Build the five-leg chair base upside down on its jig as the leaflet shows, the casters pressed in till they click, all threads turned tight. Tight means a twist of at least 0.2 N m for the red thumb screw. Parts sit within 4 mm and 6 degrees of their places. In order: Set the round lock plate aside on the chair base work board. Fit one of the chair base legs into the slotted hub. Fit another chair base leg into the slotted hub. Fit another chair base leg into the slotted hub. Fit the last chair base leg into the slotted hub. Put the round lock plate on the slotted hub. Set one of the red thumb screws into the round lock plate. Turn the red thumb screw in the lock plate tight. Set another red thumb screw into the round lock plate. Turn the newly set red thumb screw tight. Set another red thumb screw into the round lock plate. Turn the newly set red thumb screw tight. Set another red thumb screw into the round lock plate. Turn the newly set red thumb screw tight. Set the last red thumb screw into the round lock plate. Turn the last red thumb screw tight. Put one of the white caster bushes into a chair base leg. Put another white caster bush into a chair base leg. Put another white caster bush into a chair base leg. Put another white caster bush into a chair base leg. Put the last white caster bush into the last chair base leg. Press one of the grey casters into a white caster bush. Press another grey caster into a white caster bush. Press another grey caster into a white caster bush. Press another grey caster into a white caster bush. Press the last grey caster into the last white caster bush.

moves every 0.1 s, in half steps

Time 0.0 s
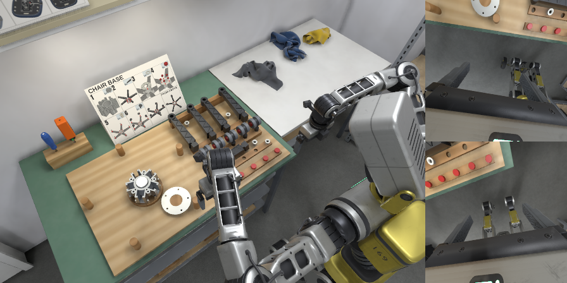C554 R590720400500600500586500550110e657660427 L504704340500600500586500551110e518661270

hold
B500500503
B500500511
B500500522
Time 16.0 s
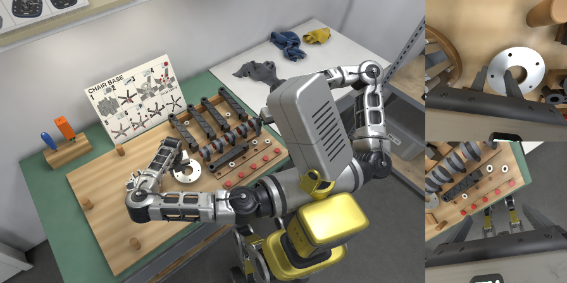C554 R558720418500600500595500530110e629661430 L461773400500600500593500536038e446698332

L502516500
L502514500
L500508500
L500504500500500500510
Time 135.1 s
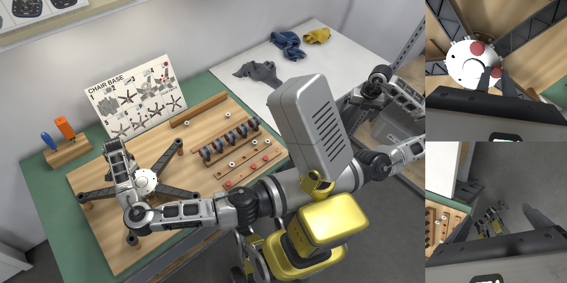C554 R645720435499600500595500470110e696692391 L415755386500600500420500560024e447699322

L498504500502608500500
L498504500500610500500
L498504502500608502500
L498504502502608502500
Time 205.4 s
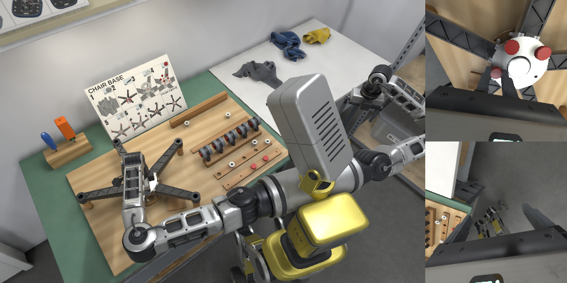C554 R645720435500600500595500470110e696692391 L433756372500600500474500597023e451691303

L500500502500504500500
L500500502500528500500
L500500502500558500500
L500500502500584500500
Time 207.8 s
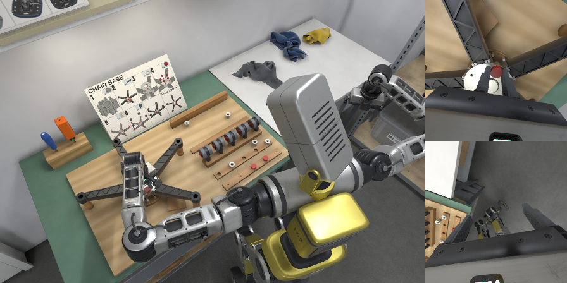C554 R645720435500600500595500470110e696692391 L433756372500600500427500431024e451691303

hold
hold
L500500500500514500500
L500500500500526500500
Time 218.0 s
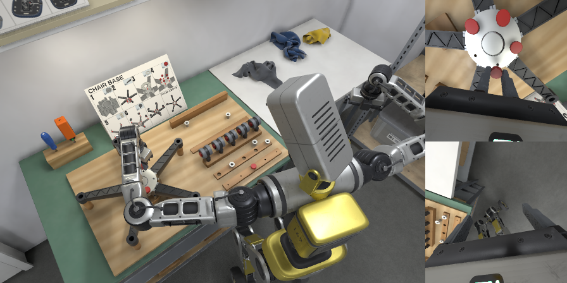C554 R645720435500600500595500470110e696692391 L427749395500600500410500543024e446699325

L494506497500496500500
hold
L500500500
hold
hold
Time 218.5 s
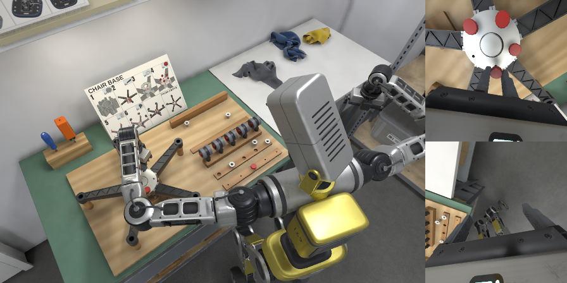C554 R645720435500600500595500470110e696692391 L426750395500600500409500541024e446699325

hold
L500502502
L502506502
L502510500
L500512500
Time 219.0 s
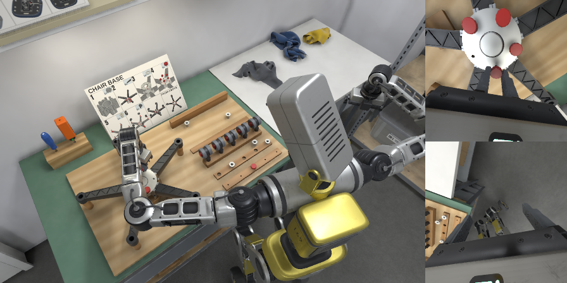C554 R645720435500600500595500470110e696692391 L426751395500600500409500541024e446700326

L500514500
L500514500
L500510500
L500506500
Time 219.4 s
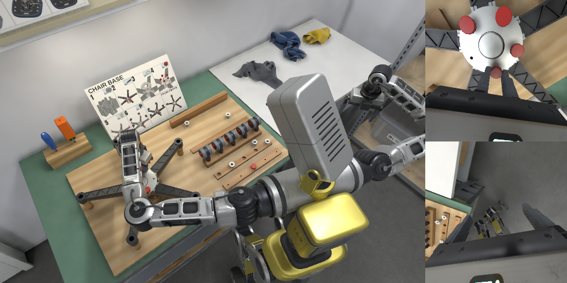C554 R645720435500600500595500470110e696692391 L426754395500600500409500541024e446700326

L500504500
hold
hold
L498502500500500500490
L498502500500504500500
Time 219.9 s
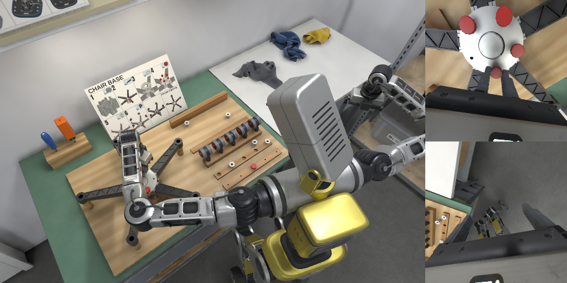C554 R645720435500600500595500470110e696692391 L426754395500600500409500541024e446700326

L498504500500528500500
L498506500500558502500
L500508502500588502500
L498510502500608500500
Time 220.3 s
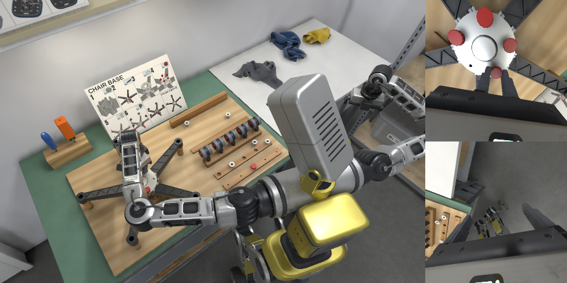C554 R645720435499600500595500470110e696692391 L427755395500600500433500574024e447701326

L498506502502616500500e498492498
L498504502502618500500
L498504502502618500500
L498504502502616500500
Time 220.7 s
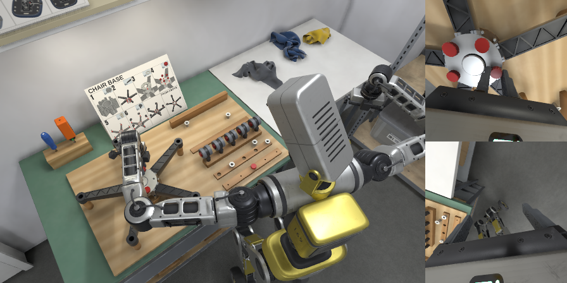C554 R645720435499600500595500470110e696692391 L427755394500600500515500599024e446700325

L498504502502616500500
L498504502502618500500
L498504504500618500500
L498504504500618500500
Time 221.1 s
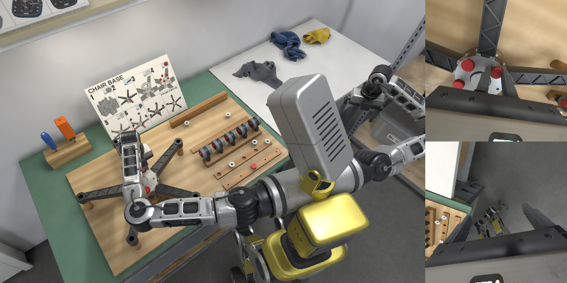C554 R645720435499600500595500470110e696692391 L426755394500600499586500551024e446700325

L498504504502618500500
L500504504502618500500
L500504504500618500500
L500504504500618500500e500496500
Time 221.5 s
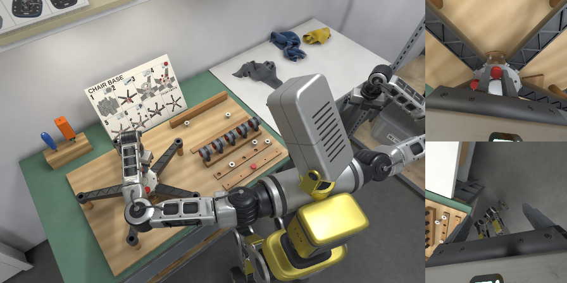C554 R645720435500600500595500470110e696692391 L426755394500600500594500465024e446700325

L500504504500618500500
L500504502500618500500
L502502502500618498500
L502502502500618500500
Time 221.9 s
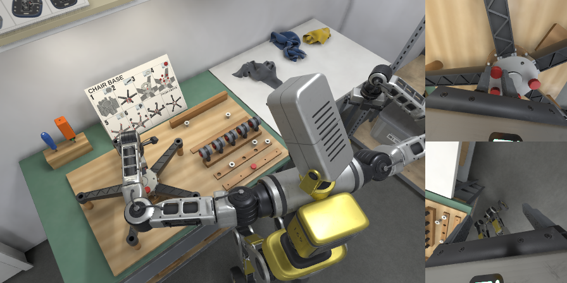C554 R645720435500600500595500470110e696692391 L426755394500600500542500409024e446700325

L502500502500616500500
L502500502500616500500
L502500500500618500500
L502498500500612500500
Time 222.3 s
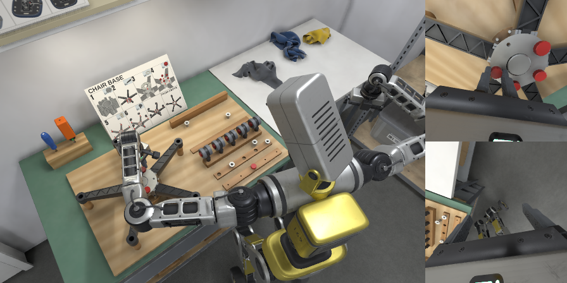C554 R645720435500600500595500470110e696692391 L426755395500600500456500410024e446700325

L502498500500586500500e498492500
L500498500500558500500
L500498500500530500500
hold
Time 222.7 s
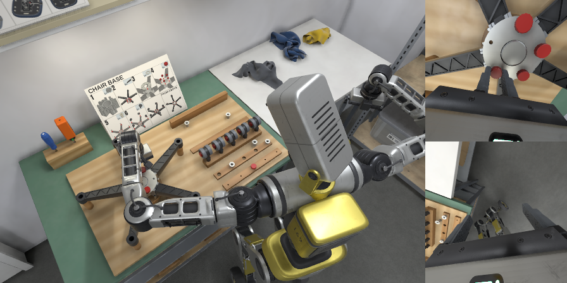C554 R645720435500600500595500470110e696692391 L426755395500600500414500450024e446699325

hold
L500498500500500500510
L500496500500500500508
hold
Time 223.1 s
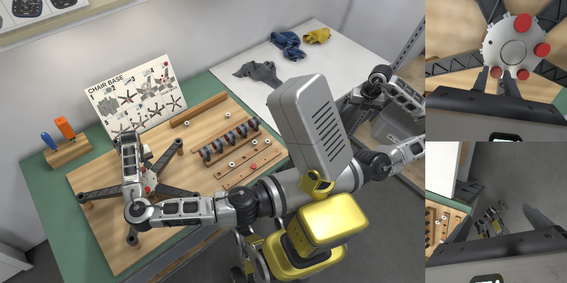C554 R645720435500600500595500470110e696692391 L426755395500600500413500450032e446699325

hold
L500500500500494500500
L500500500500470500500
L500500500500440500500
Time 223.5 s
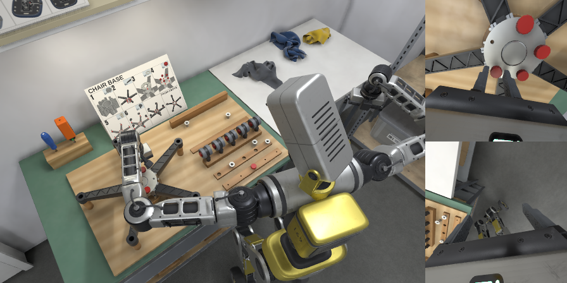C554 R645720435500600500595500470110e696692391 L426755395500600500419500442032e446699325

L500500500500412500500
L500500500500394500500
L500500500500386500500
L500500500500382500500
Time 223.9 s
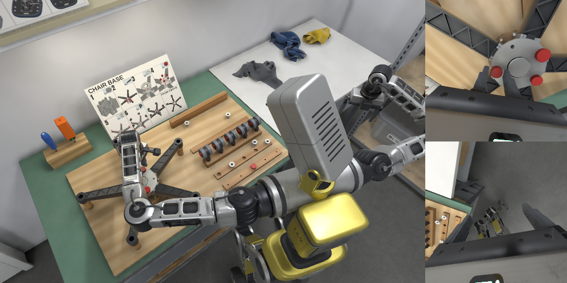C554 R645720435500600500595500470110e696692391 L426755395500600500481500402032e446700325

L500502500500382498500
L500500500500382498500
L500500500500382500500
L500500500498384500500e500496498
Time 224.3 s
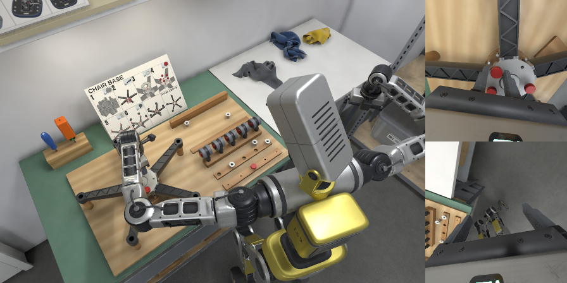C554 R645720435500600500595500470110e696692391 L426755395500600500566500425032e446700325

L500500500500384500500
L500500500500382500500
L500500498500382500500
L500500500500384500500
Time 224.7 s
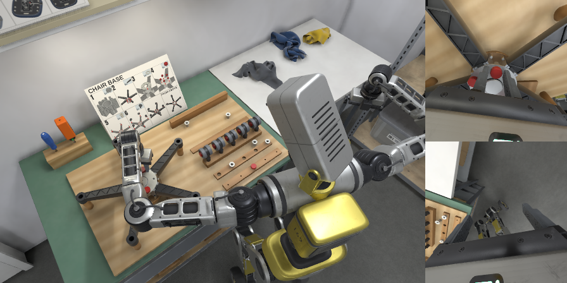C554 R645720435500600500595500470110e696692391 L426755395500600500600500504032e446700325

L500500500500384500500
L500500500500382500500
L500500500500382500500
L500500500500384498500e500496498
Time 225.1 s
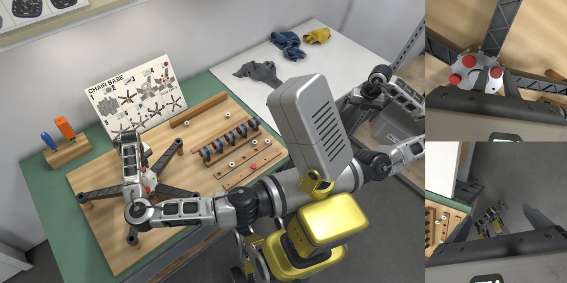C554 R645720435500600500595500470110e696692391 L426755395500600500560500580032e446700325

L500500500500384498500
L500500500500388500500
L500502500500412500500
L500500500500442500468
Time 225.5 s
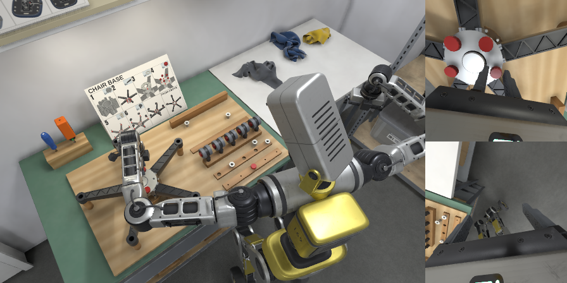C554 R645720435500600500595500470110e696692391 L426755395500600500484500599032e447700325

L500498500500470500500
hold
hold
L500500500500506500500
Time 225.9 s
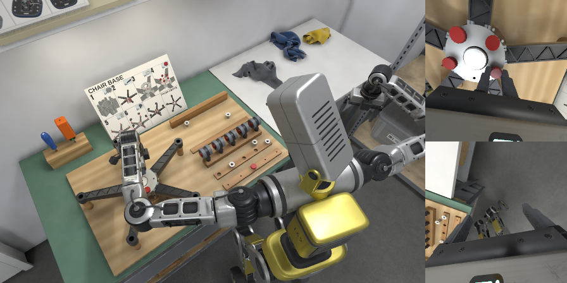C554 R645720435500600500595500470110e696692391 L426755394500600500471500596024e446700325

L500500500500530500500
L500502500500560500500
L500502502500588500500
L500504502500608500500
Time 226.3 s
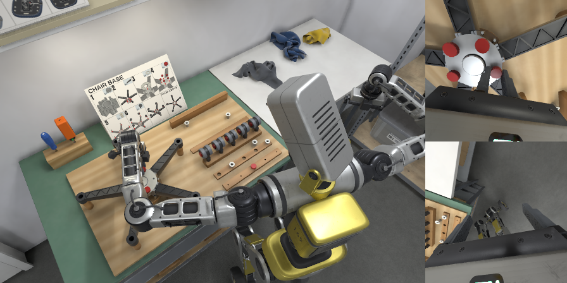C554 R645720435500600500595500470110e696692391 L426755395500600500513500599024e447700326

L500504500502616500500e498494498
L500504500500616500500
L500504500500616500500
L500504500500618500500
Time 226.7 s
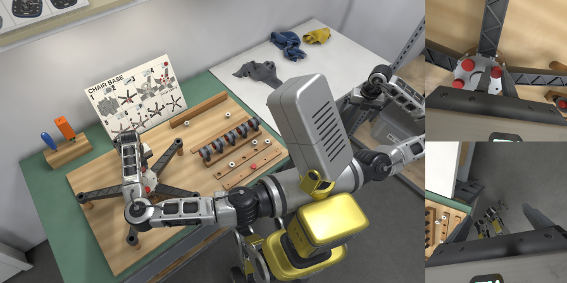C554 R645720435500600500595500470110e696692391 L426755395500600500585500553024e446700325

L500504500500618500500
L500504500500618500500
L500504500500618500500
L500504500500618500500
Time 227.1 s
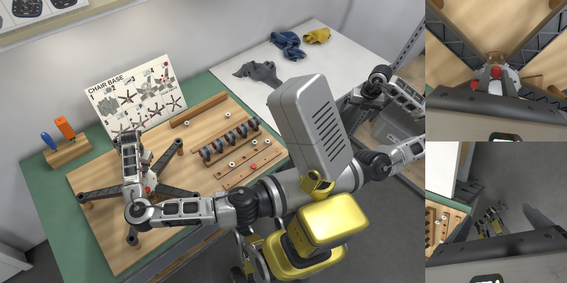C554 R645720435500600500595500470110e696692391 L426755395500600500594500466024e446700325

L500504500500618500500
L500504500500616500500e498492500
L500504500500616500500
L500504500500618500500
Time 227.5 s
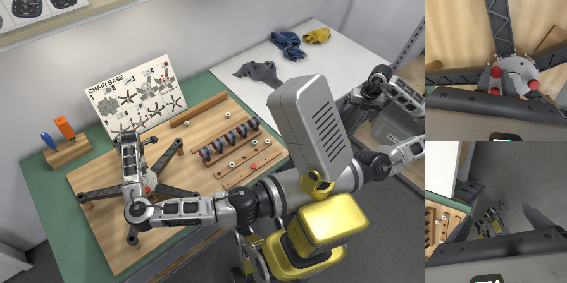C554 R645720435500600500595500470110e696692391 L426755395500600500533500406024e446699325

L500502500500618500500
L500502502500618500500
L500502502500618500500
L500500502500612500500
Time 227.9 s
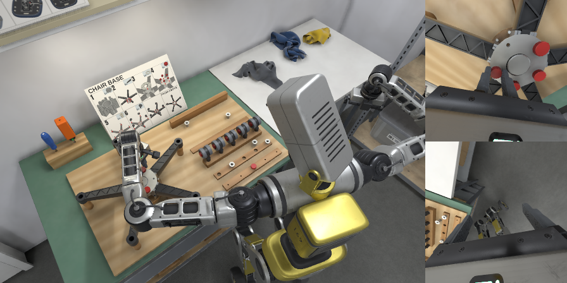C554 R645720435500600500595500470110e696692391 L426755394500600500446500416024e446700325

L500500500500588500500
L500500500500558500500
L500500502500528500500
hold
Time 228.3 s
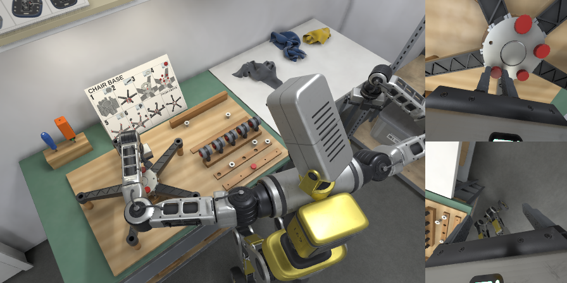C554 R645720435500600500595500470110e696692391 L426755394500600500414500449024e446700325

L500500502500502500500
hold
hold
L500500502500498500510
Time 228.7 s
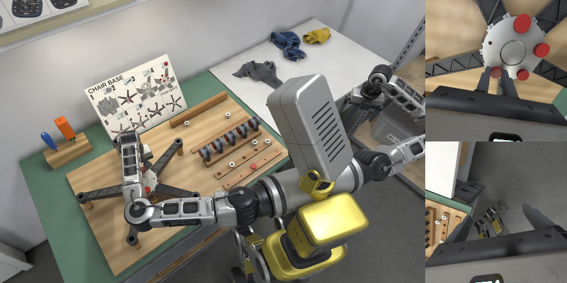C554 R645720435500600500595500470110e696692391 L426755394500600500413500450024e446700325

L500500502500498500508
L500500500
hold
L500500498500494500500
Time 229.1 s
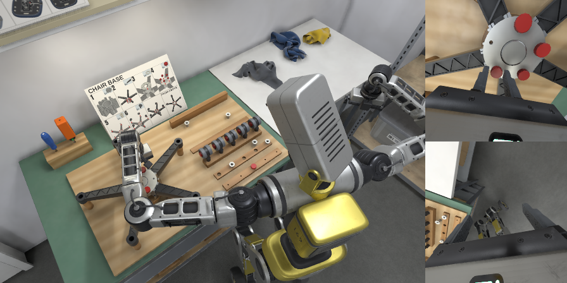C554 R645720435500600500595500470110e696692391 L426755395500600500414500450032e446700326

L500500500500470500500
L500500500500442500500
L500500500500412500500
L500500500500392500500
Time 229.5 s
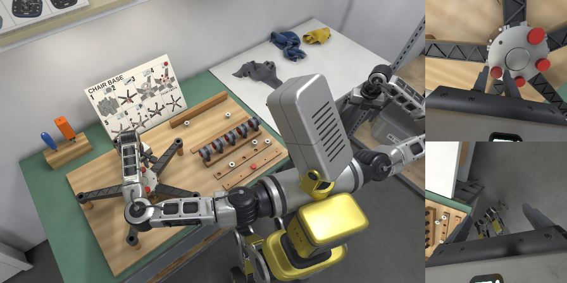C554 R645720435500600500595500470110e696692391 L426755395500600500442500419032e446700325

L500500500500384500500e498492500
L500500500500384500500
L500498500500384500500
L500502498498382500500
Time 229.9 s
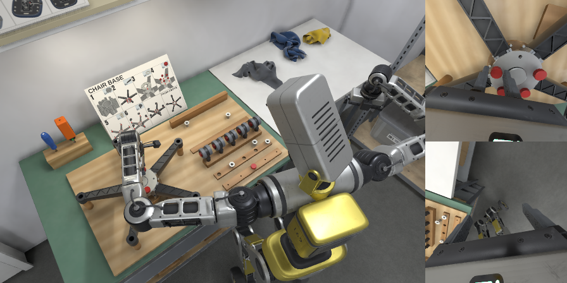C554 R645720435500600500595500470110e696692391 L426755395500600500526500403032e446699325

L500500500500382500500
L500500502500384500500
L500500500500384500500
L500500500500382500500
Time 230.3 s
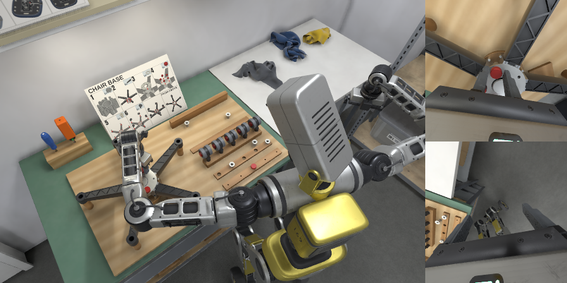C554 R645720435500600500595500470110e696692391 L426755395500600500592500460032e446700325

L500500500500382500500
L500500500500382500500
L500500500500382500500
L500500500500384500500e500496498
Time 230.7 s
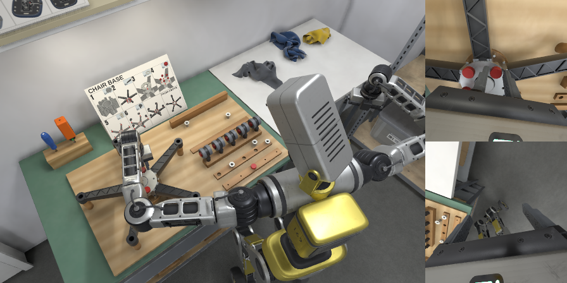C554 R645720435500600500595500470110e696692391 L426755395500600500588500547032e446700325

L500500500500384500500
L500500500500382500500
L500500500500382498500
L500500500502388500500
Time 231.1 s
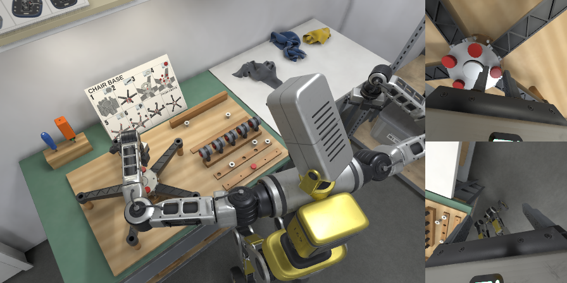C554 R645720435500600500595500470110e696692391 L426755395500600500519500598032e446700325

L500500500500414500500
L500500500500442500468
L500500500500470500500
hold
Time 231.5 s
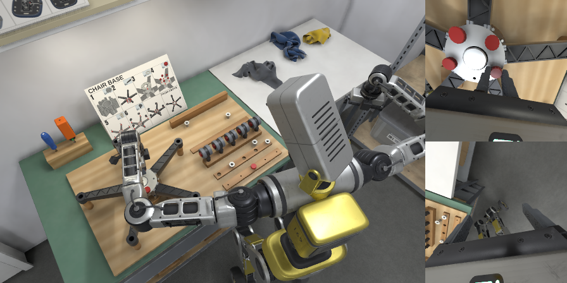C554 R645720435500600500595500470110e696692391 L426755395500600500471500596024e446700325

hold
L498500500500506500500
L500500500500530500500
L500502500500560500500
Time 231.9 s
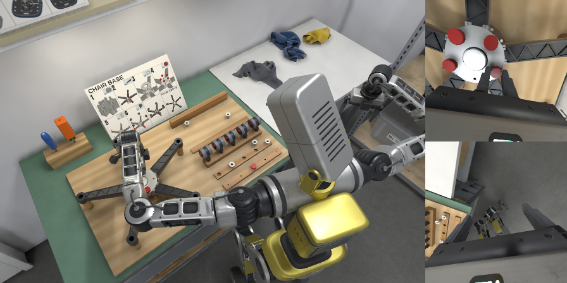C554 R645720435500600500595500470110e696692391 L426755395500600500481500598024e447700325

L500502500500588500500e498492500
L498502502500608500500
L498502502500616500500
L500502502502616500500
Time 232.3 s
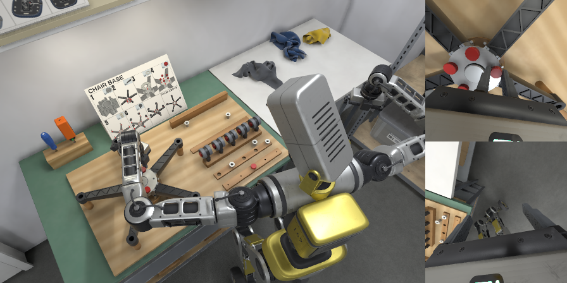C554 R645720435499600500595500470110e696692391 L426755394500600500554500584024e446700325

L500502502502618500500
L500502502500618500500
L500502502500618500500
L500502502500618500500
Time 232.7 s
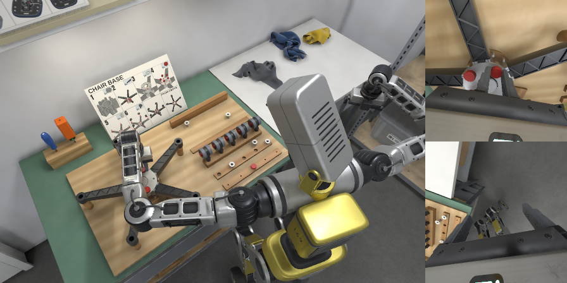C554 R645720435500600500595500470110e696692391 L426755394500600500599500510024e446700325

L500502502500616500500
L500502502500616500500
L500502502500618500500
L500502502500618500500e500496498
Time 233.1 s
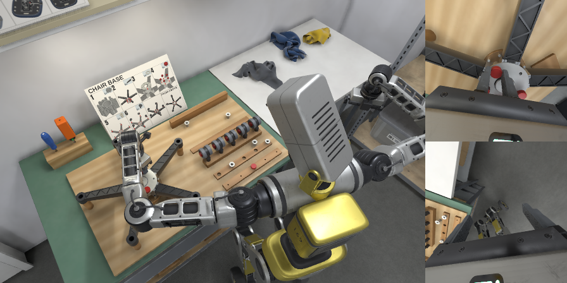C554 R645720435500600500595500470110e696692391 L426755394500600500570500429024e446700325

L500502502500618500500
L500502502500618500500
L500502502500618500500
L500502502500618500500
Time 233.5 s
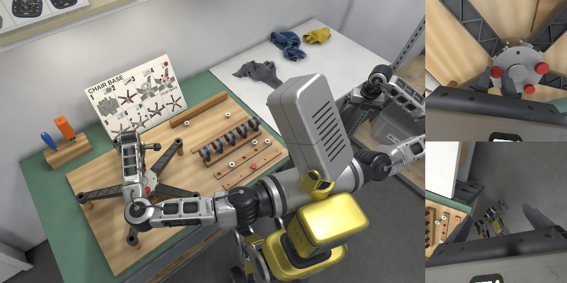C554 R645720435500600500595500470110e696692391 L426755395500600500499500400024e446700325

L500502500500616500500
L500500500500612500500
L500500500500588500500
L500500500500558500500
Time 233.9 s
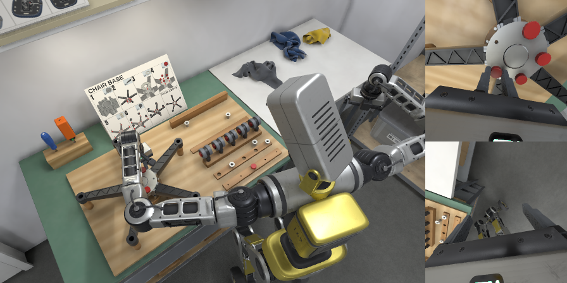C554 R645720435500600500595500470110e696692391 L426755395500600500421500439024e446700325

L500500500500528500500
L500500500500508500500
hold
hold
L500500500500500500510
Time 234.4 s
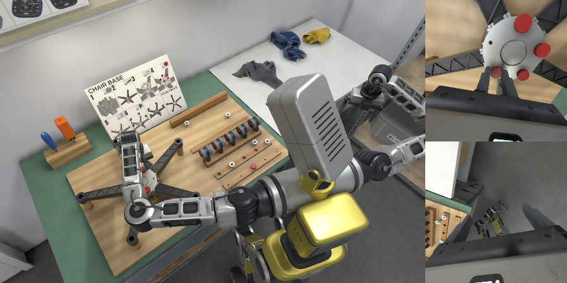C554 R645720435500600500595500470110e696692391 L426755395500600500414500450024e446700325

L500500500500500500508
hold
hold
L500500500500484500500e498490500
